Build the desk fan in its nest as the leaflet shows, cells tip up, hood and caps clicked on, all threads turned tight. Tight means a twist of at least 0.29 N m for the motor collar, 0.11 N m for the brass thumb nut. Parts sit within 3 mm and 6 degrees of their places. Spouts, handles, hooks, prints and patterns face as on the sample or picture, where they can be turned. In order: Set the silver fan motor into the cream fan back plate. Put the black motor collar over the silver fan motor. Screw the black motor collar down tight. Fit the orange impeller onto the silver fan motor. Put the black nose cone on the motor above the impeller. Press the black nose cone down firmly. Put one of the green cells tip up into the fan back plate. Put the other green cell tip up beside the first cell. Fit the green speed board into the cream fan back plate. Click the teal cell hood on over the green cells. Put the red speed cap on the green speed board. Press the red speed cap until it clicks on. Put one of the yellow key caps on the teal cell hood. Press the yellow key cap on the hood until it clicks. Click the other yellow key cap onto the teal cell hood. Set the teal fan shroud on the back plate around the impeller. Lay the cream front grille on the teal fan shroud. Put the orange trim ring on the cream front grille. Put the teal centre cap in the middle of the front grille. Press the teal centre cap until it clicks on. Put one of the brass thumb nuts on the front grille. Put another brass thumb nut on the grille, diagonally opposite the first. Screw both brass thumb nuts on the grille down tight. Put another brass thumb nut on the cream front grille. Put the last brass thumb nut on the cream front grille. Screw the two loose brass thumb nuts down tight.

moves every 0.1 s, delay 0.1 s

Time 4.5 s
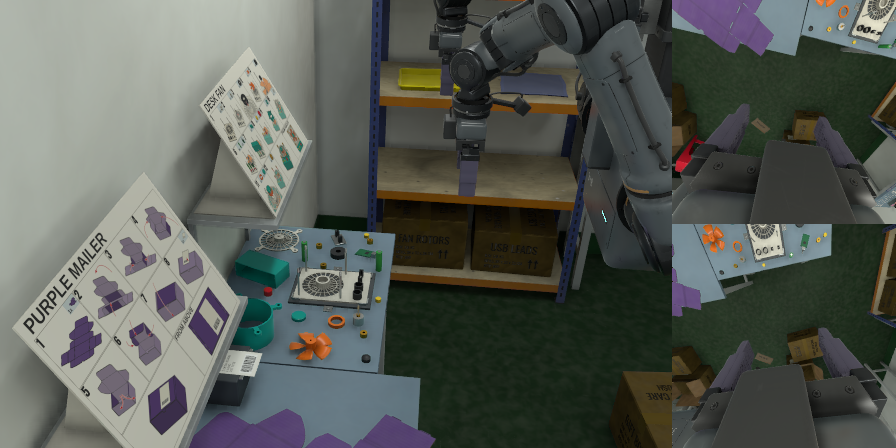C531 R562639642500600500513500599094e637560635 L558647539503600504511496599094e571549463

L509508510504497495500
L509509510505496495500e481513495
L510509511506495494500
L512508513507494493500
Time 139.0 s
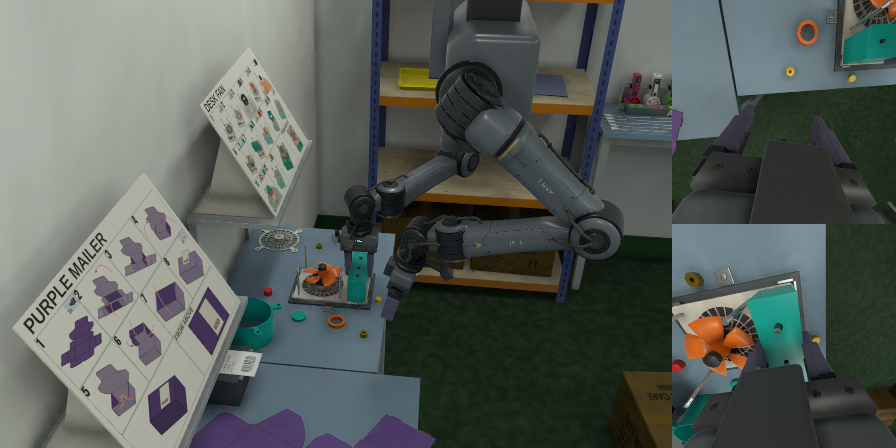C531 R513768639501600500599499487047e583707692 L531751582478597513537496593082e624674541

hold
R500502500500501500510 L500500499500500500493
R500502500500501500507
L500500500
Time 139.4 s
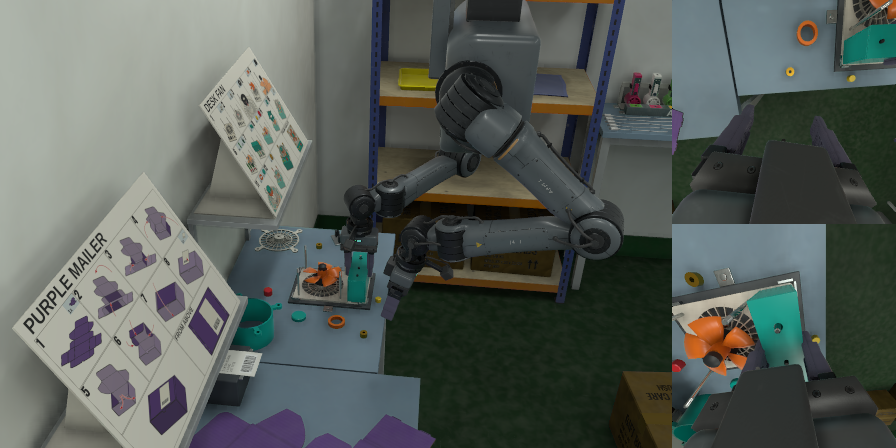C531 R513768639501600500599499487047e583707692 L531751582478597513537496593082e624674542

L500500500500500500493
L499500500
L500500500500500500493
hold
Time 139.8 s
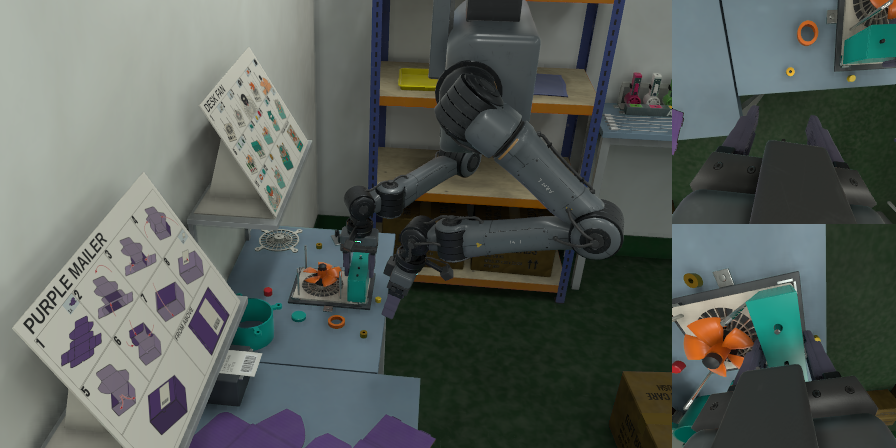C531 R513768639501600500599499486054e583707692 L531751582478597513537496593063e624674542

L500500500500500500493
hold
L499500500500500500493
hold
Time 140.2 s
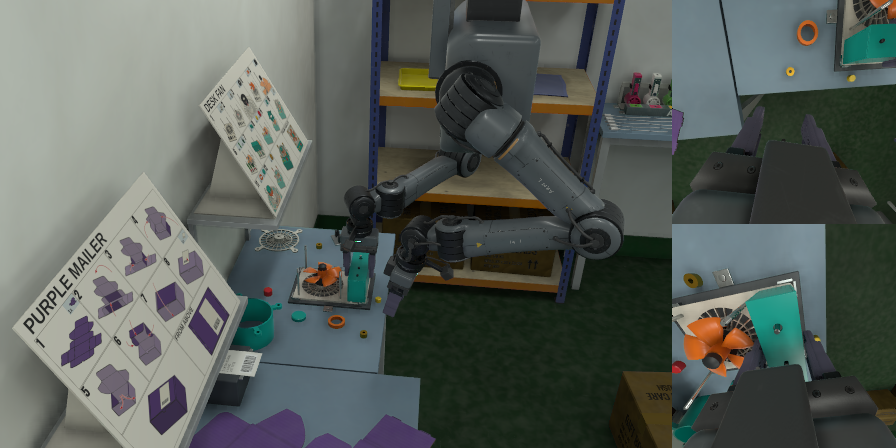C531 R513768639501600500599499486054e583707692 L531751582478597513537496593049e624674542

L500501500500500500493
hold
R500500500 L500500500500500500493
hold
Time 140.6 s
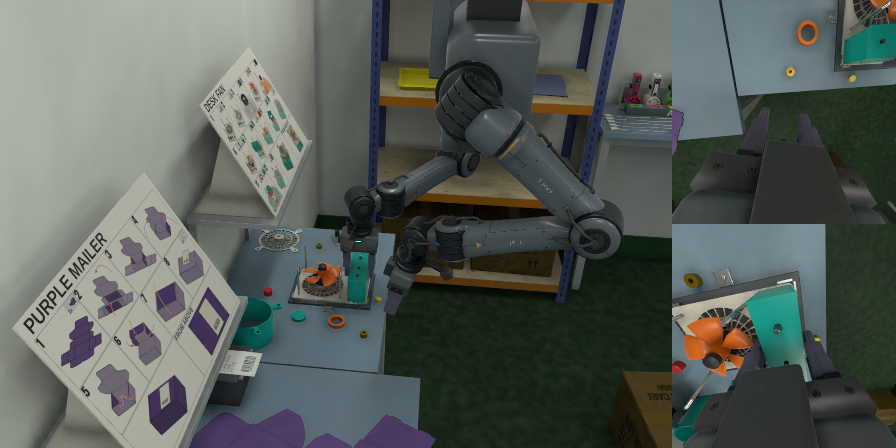C531 R513768639501600500599499486054e583707692 L531751582478597513537496593035e624674542

hold
R500499500
R500493500
R500486500 L500499501
R499479500 L498495503
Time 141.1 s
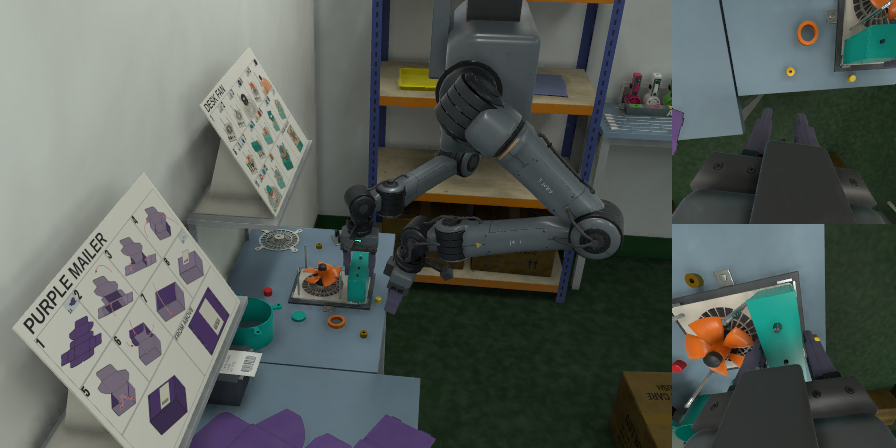C531 R513766639501600500599499486054e582707694 L531751582478597513537496593034e624674542

R500472502500499500500 L495492506
R501468512500496500500 L485494517500501500500
R503469525500492500500 L475499529500502500500
R503481539500488500500 L469506535499502500500
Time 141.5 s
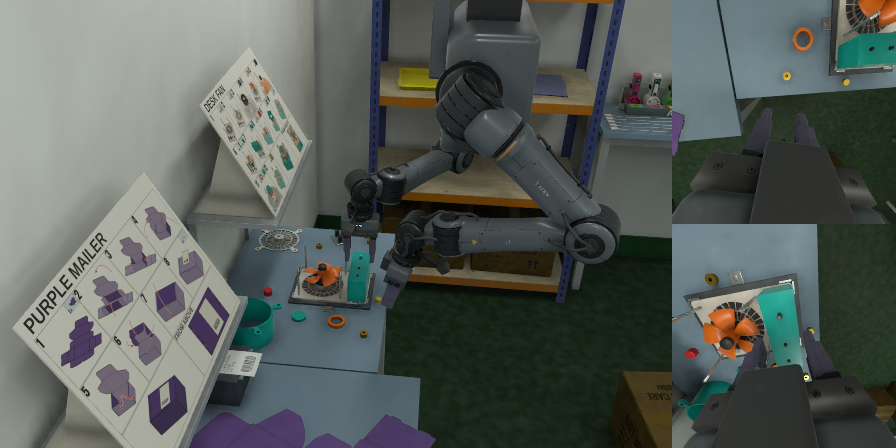C531 R514753642500600500600500491054e580706702 L526749588478597514538495593034e614682536

R505496548500485500500 L466511535499502499500
R507506552500483500500 L465515533499503499500
R508510555501483500500 L465517535500503500500
R505512553501483500500 L460518529499503500500
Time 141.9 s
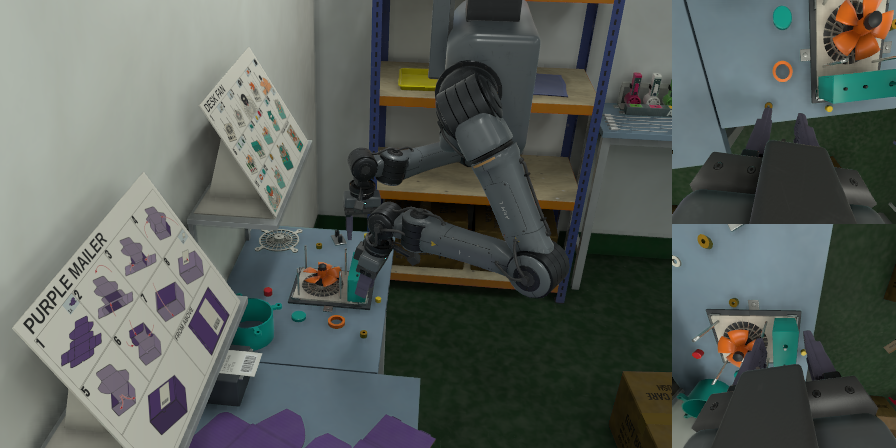C531 R516752664500600500599500514054e596703705 L511754603479597513541497591034e590697540

R504513551500483500500 L456518522499503500500
R505514551500483500500 L453518513499504500500
R506516551501484500500 L452516505499504500500
R505519550501484500500 L450514500499504500500
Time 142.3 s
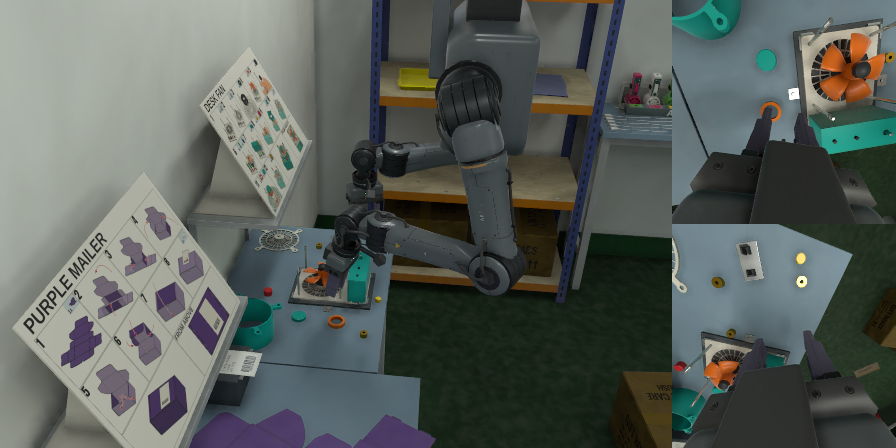C531 R518757687500600499592500539054e607702694 L491762611480597512546498589034e577705558

R505523548500485501500 L449512501499505500500
R505530539500487501500 L452510511499505499500
R504534528501490500500 L456508522499504500500
R501529516501495500500 L461508532499503500500
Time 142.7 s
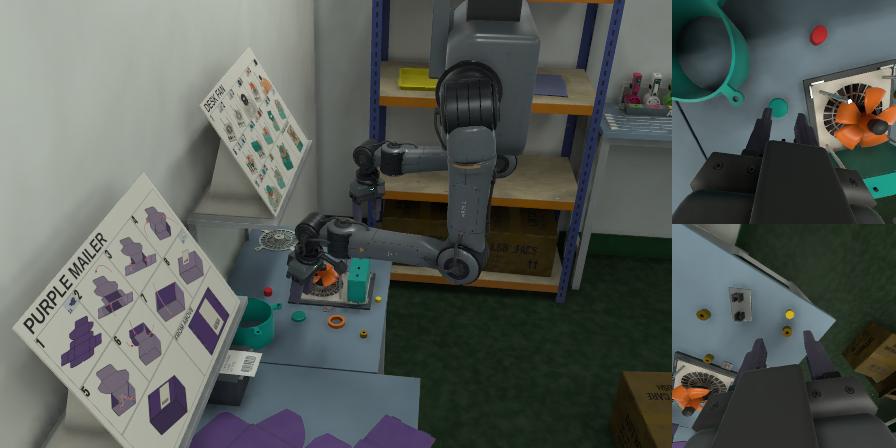C531 R520769706500600499582500558054e605702679 L469768614482598512552499585034e558707570

R499522506 L466508537499503500500
R500515501 L471508538499503500500
R500509500 L476509535500502500500
R500504500500499500500 L484509526500501500500
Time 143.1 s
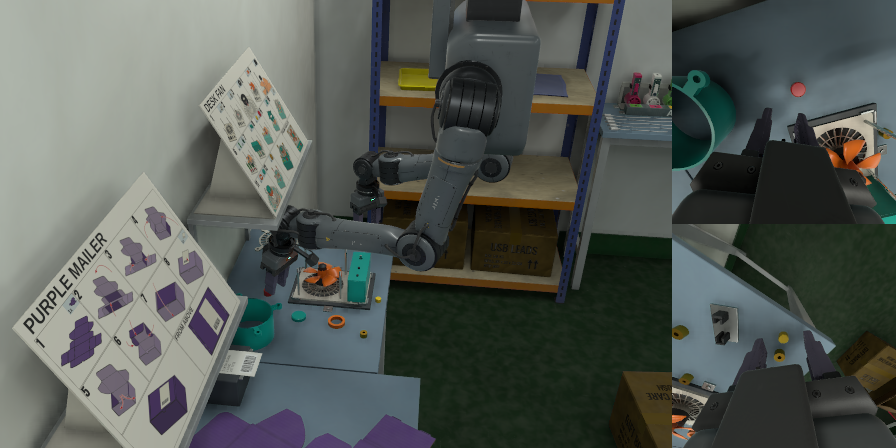C531 R520777709500600500580500560054e603703678 L454771630483598512556500583034e539703580

L491509515500501500500
L497509506
R500500499 L499507502
L500504500
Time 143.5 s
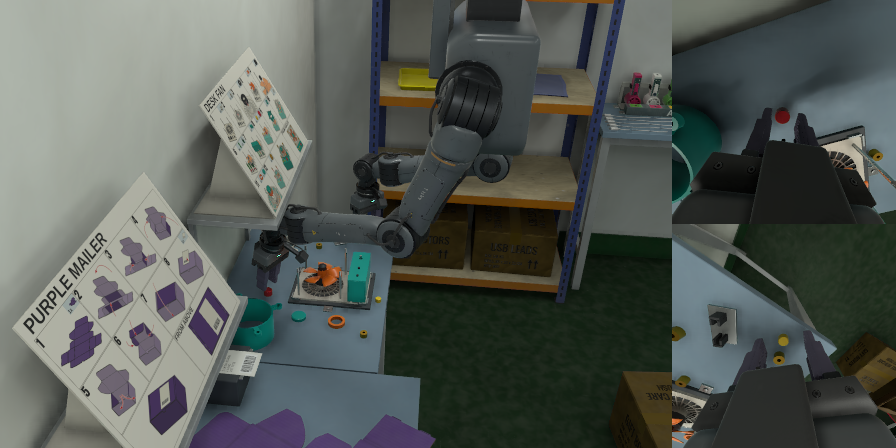C531 R520778709500600500580500561054e602703678 L451775636483598512557500582034e535701583

L500501500
hold
hold
L500502500
L500505499
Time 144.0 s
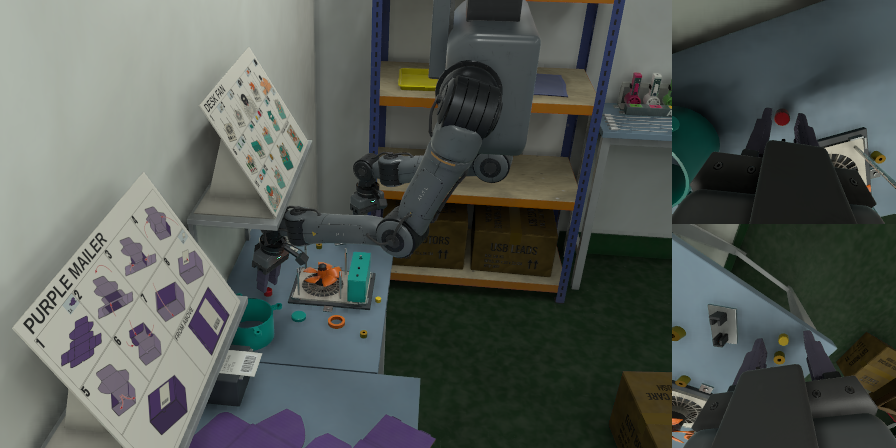C531 R520778709500600500580500561054e602703678 L451776636483598512557500582034e535701584

L500508499
L500510500
L500507500
L499503500
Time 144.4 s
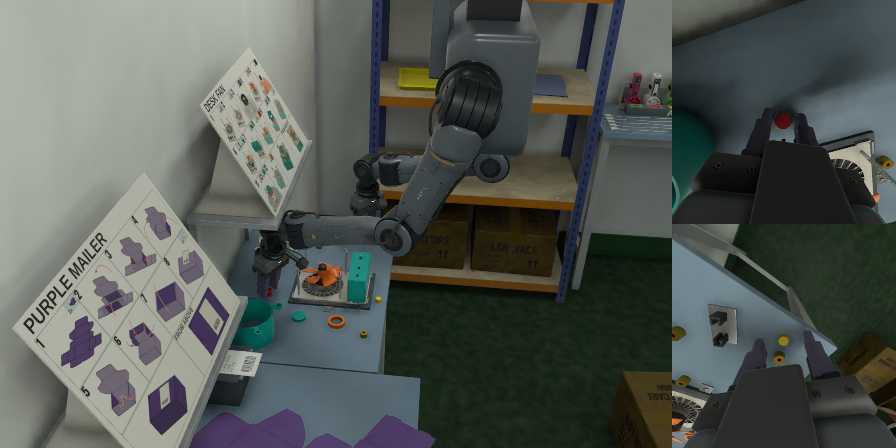C531 R520778709500600500580500561054e602703678 L451780636483598512557500582034e534700584

hold
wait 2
L501500500500500500493
hold
hold
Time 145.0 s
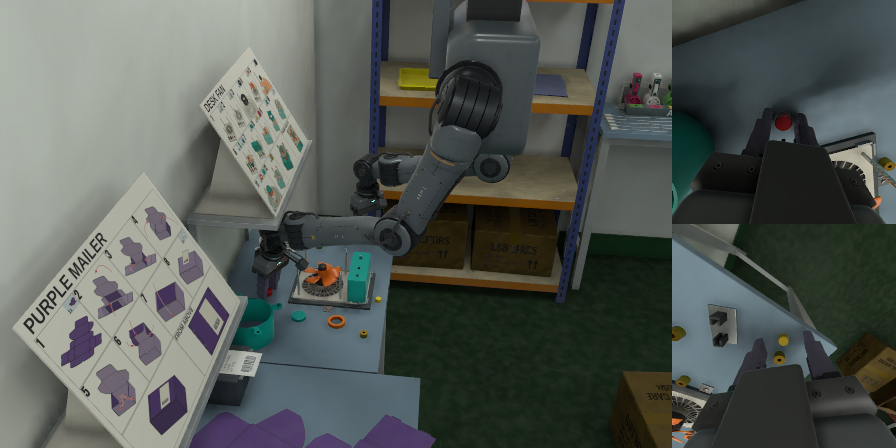C531 R520778709500600500580500561054e602703678 L451780636483598512557500582034e534700584

hold
L500500500500500500493
hold
L500500500500500500493
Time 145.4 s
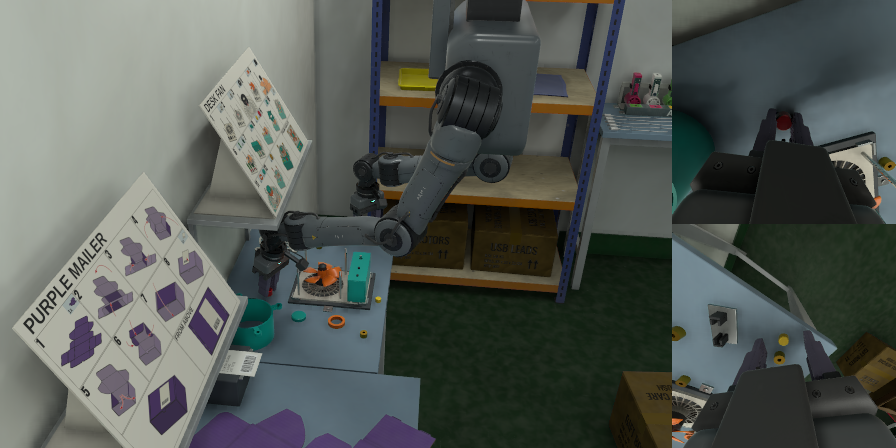C531 R520778709500600500580500561054e602703678 L451780636483598512557500582023e534700584

hold
L500497501
L502491501500500501500
L510484505501500502500
L523479510503499503500
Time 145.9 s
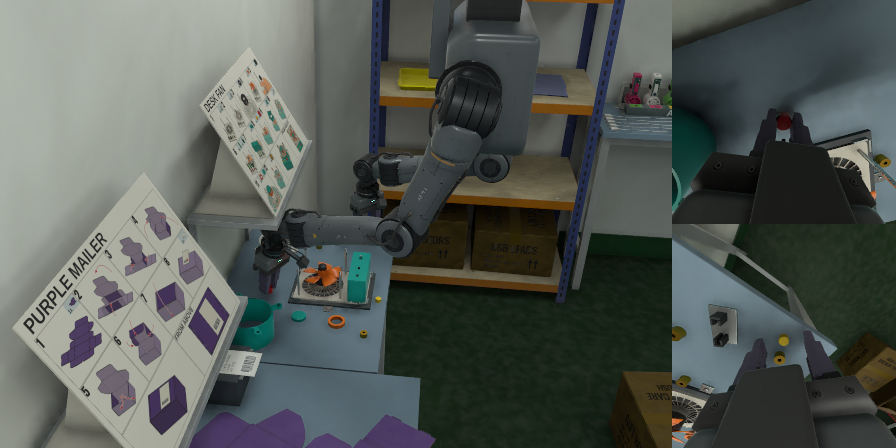C531 R520778709500600500580500561054e602703678 L452776637482597513557500582023e537701583

L534475514505499504500
L540473516505499505500
L542470516504500505500
L542468515502502504500
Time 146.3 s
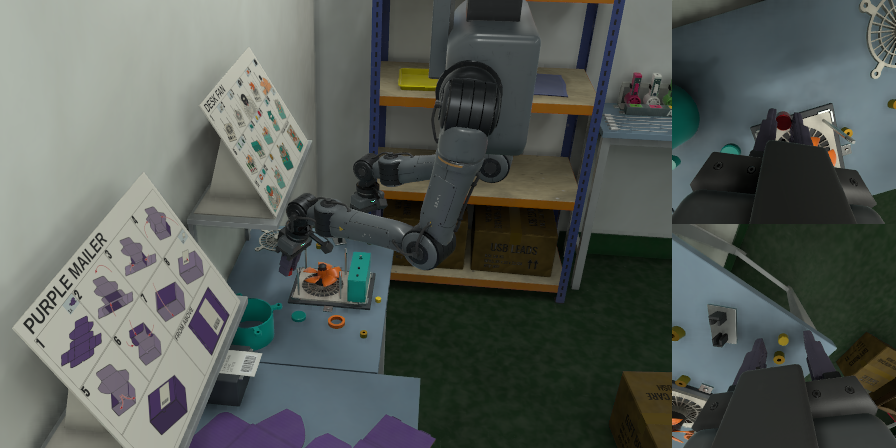C531 R520778709500600500580500561054e602703678 L469764644474595519556499583023e552706575

L541467513500503502500
L542467510498505500500
L545471507497506499500
L549477503496506497500
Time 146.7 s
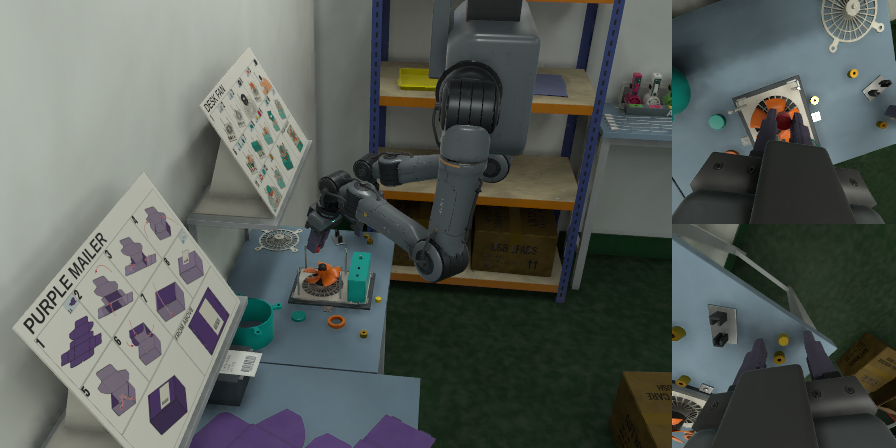C531 R520778709500600500580500561054e602703678 L488750649474595519562501579023e554706564

L552488500495506495500
L553500499495506494500
L544511499497505494500
L529519499498503496500
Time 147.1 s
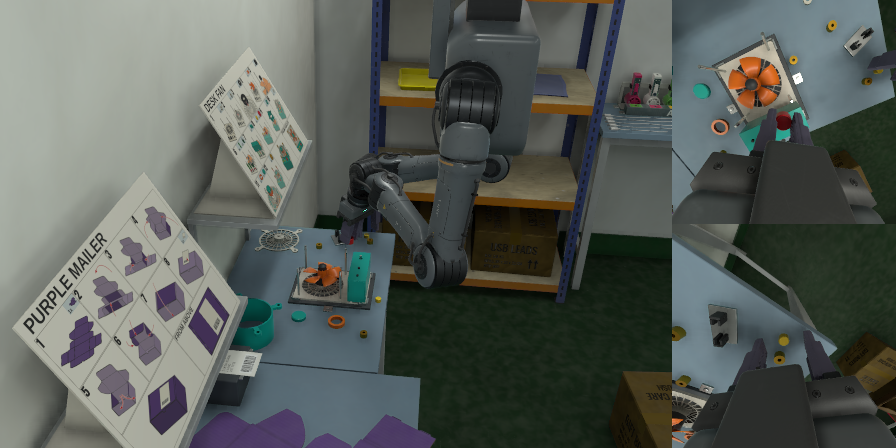C531 R520778709500600500580500561054e602703678 L510748649483597515568501573023e555706558

L515519499
L505513499
L500508500
L499506501
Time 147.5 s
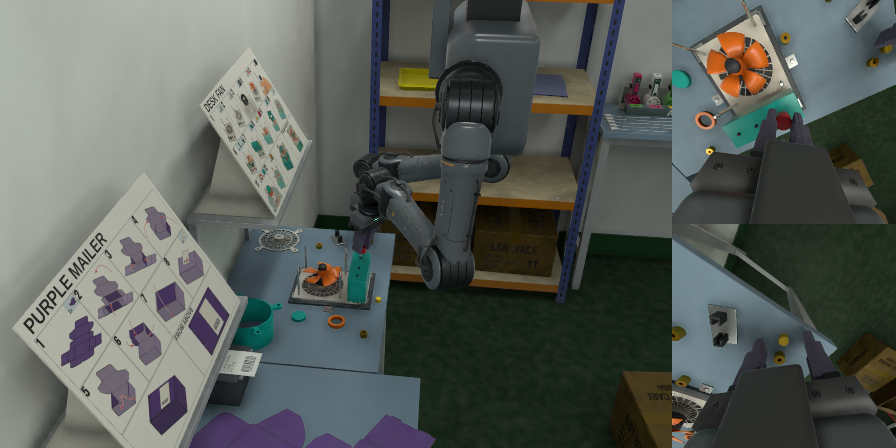C531 R520778709500600500580500561054e602703678 L514755648484598514569500572023e557706558

L499504500
hold
hold
L500500500
hold
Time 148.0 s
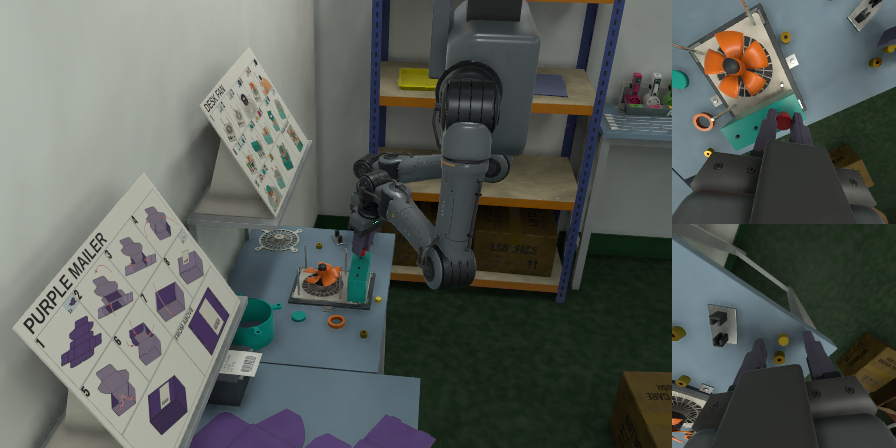C531 R520778709500600500580500561054e602703678 L514756648484598514569500572023e557706558

hold
L500501500500500499500
L499502500
L500504500
L500505500
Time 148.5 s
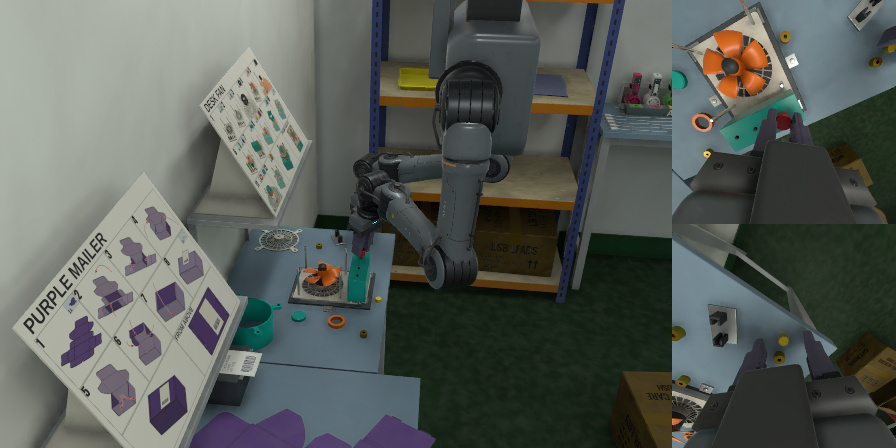C531 R520778709500600500580500561054e602703678 L514757649485598515569500572023e558706558

L500505500
L500506500
L500507500
L500505500
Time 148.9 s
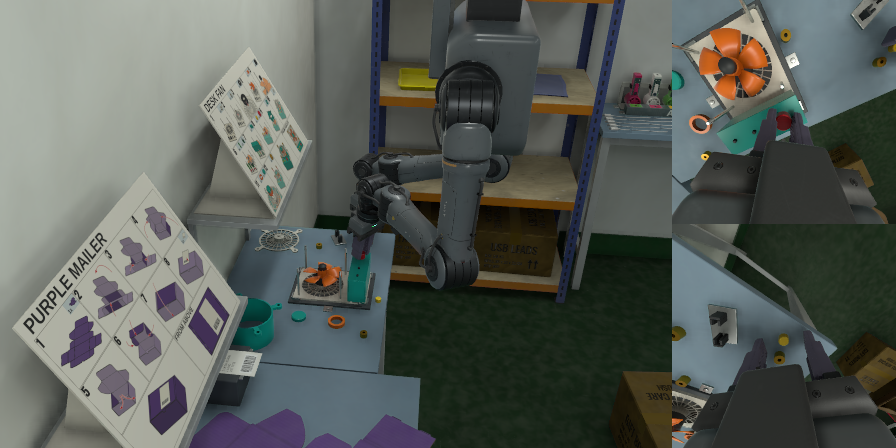C531 R520778709500600500580500561054e602703678 L514759649485598514569500572023e559706559

L500503500
hold
hold
L501503499500500500510
L501503499500500500508
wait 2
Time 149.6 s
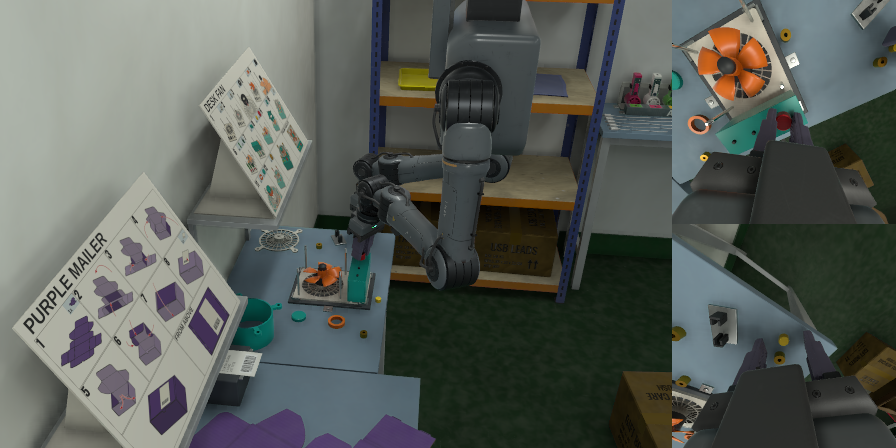C531 R520778709500600500580500561054e602703678 L514760648485598514569500572032e559706559

R500500500 L499495501
L499486500
L499485499499500499500
L498494497497500497500
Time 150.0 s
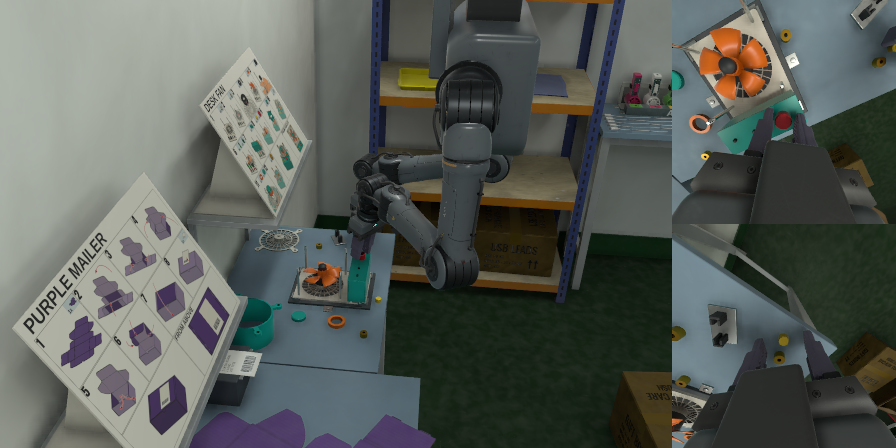C531 R520778709500600500580500561054e602703678 L514756648485598514569500572031e558706559

L495500495494500495500
L494501493492500492500
L493501492492500492500
L495501494493500493500
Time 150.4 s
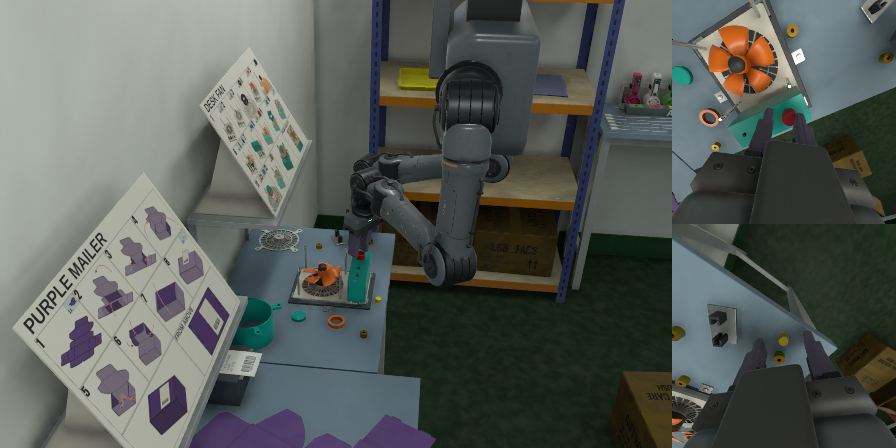C531 R520778709500600500580500561054e602703678 L511756646495600505569500572031e558707565

L497503496496500496500
L499506499
L500508499
L500510500
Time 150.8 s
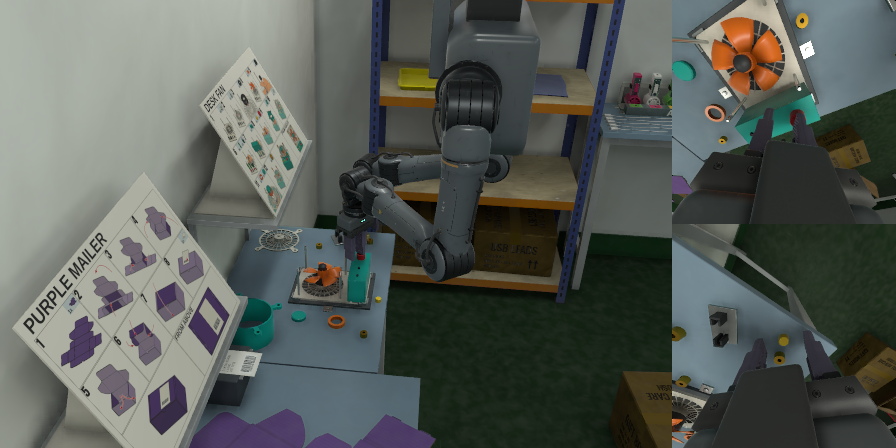C531 R520778709500600500580500561054e602703678 L510757644500600500569500572030e558707568

L501514500499500500500
L502518499
L502519499
hold
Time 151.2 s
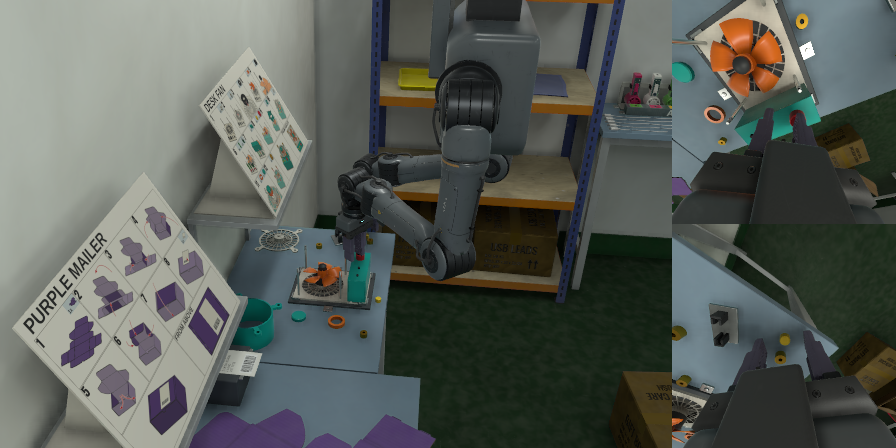C531 R520778709500600500580500561054e602703678 L510758644501600501569498572030e559706569

L502515499
L502507499
L502504499
L502503499
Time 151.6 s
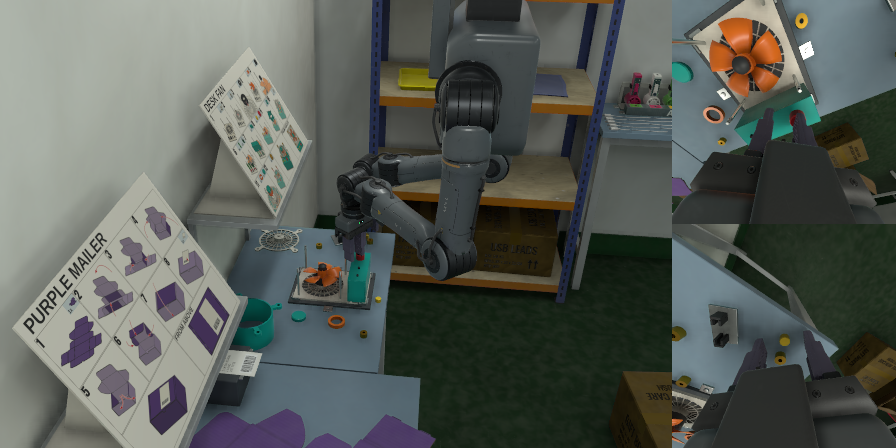C531 R520778709500600500580500561054e602703678 L510757644501600501569498572030e559707569

hold
hold
L501501500
L501498500
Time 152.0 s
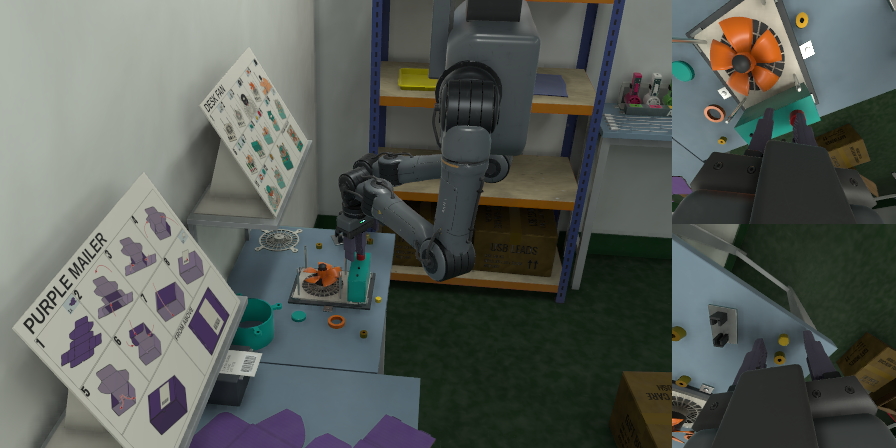C531 R520778709500600500580500561054e602703678 L510757644500600500569500572030e558707568

L500493499
L501488499500498501500
L508490496501493504500
L516496492502488508500
